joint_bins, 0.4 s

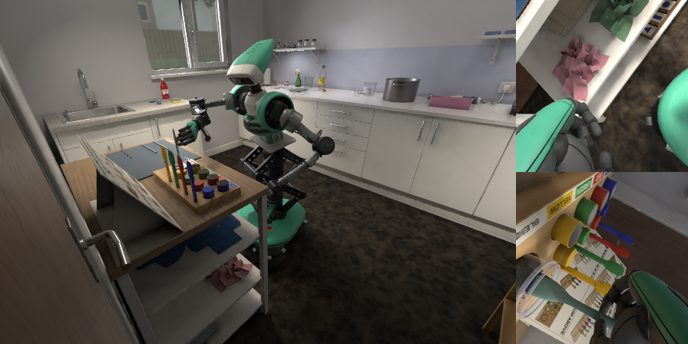R joints 100 11 -89 98 15 -44 -5, 583 204 1004, 96 11 -24, -12 99 -1, 2, tips 18 34 107, 19 56 108, 7 44 64, -10 43 56, -22 42 51. L joints -42 28 9 117 25 -52 7, 173 334 515, -43 0 -90, -90 0 43, 12, tips 17 -28 107, 18 -67 108, 6 -43 74, -10 -40 66, -22 -39 59. Torso joints 167. Base. Camera 669 1226 1347, -38 -80 -46, -90 44 -3

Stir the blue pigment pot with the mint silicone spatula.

127 137 129 136 129 129 126 0 127 129 127 128 128 128 128 128 127 128 128 128 128 128 128 128 128 128 127 129 128 128 32 128 128 128 128 128 128 128 128 128 128 128 128 128 128 128 128 128 128 128
